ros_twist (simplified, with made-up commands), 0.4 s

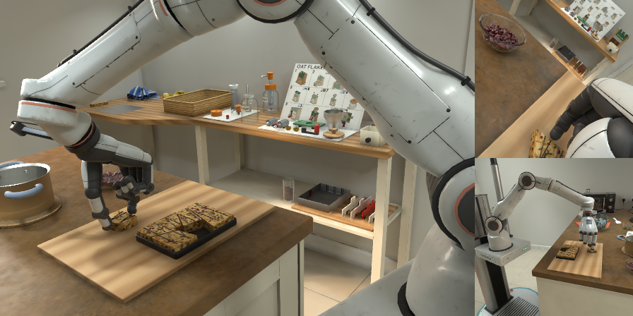R 646 259 43, 0 0 -100, 44 -90 0, 32, tips 21 30 177, 21 104 178, 9 62 105, -14 57 94, -30 56 84. Base. Camera -170 523 430, 78 -54 -32, -58 -81 -5

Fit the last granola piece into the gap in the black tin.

twist: {linear: {x: 0.001, y: 0.000, z: -0.014}, angular: {x: 0.00, y: 0.00, z: 0.00}}
gripper: {position: 0.010}
thumb: {thumb_x: 0.000, thumb_y: 0.008, thumb_z: -0.002}
index: {index_x: 0.001, index_y: -0.009, index_z: -0.002}
middle: {middle_x: 0.000, middle_y: 0.000, middle_z: 0.000}
ring: {ring_x: 0.000, ring_y: 0.000, ring_z: 0.000}
little: {little_x: 0.000, little_y: 0.000, little_z: 0.000}
cmd_vel: {linear: {x: 0.000, y: 0.000}, angular: {z: 0.000}}
